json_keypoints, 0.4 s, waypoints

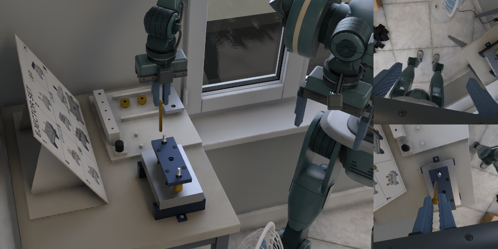R 352 -443 261, 0 0 -100, -75 66 0, 11. L 385 -35 389, 0 0 -100, 0 -100 0, 110. Base. Camera 1318 185 1171, -66 -38 -65, -53 85 4
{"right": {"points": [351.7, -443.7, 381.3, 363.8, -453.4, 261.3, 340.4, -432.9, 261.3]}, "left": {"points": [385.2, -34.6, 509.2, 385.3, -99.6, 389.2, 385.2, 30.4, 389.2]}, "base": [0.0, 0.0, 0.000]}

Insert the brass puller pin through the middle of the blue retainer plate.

{"right": {"points": [370.9, -402.1, 370.8, 379.8, -407.5, 250.8, 364.7, -394.2, 250.8]}, "left": {"points": [386.0, -34.5, 508.5, 386.1, -99.5, 388.5, 386.0, 30.5, 388.4]}, "base": [0.3, -0.2, 0.000]}
